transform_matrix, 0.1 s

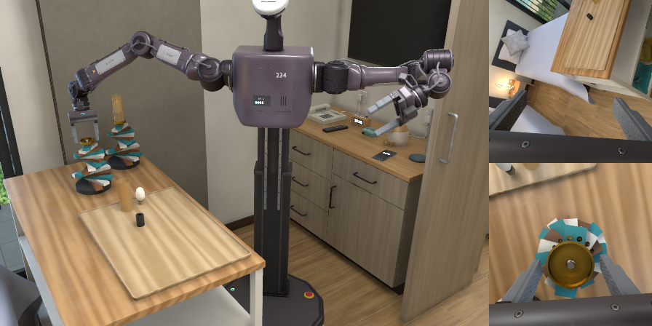R 16 -776 226, 23 13 -96, 50 -87 0, 74. L 387 331 473, 20 -84 -50, -55 33 -77, 110. Base. Camera 1786 101 951, -91 -11 -41, -12 99 0
right matrix: 0.835 0.499 0.231 0.016 0.481 -0.867 0.134 -0.776 0.268 -0.001 -0.964 0.226; gripper: 0.074
left matrix: -0.810 -0.552 0.197 0.387 -0.428 0.329 -0.842 0.331 0.400 -0.766 -0.503 0.473; gripper: 0.110
base: 0.000 0.000 0.000

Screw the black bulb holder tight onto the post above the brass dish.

right matrix: 0.838 0.495 0.231 0.018 0.478 -0.869 0.129 -0.774 0.265 0.002 -0.964 0.245
left matrix: -0.810 -0.553 0.196 0.387 -0.428 0.328 -0.842 0.331 0.401 -0.766 -0.502 0.473
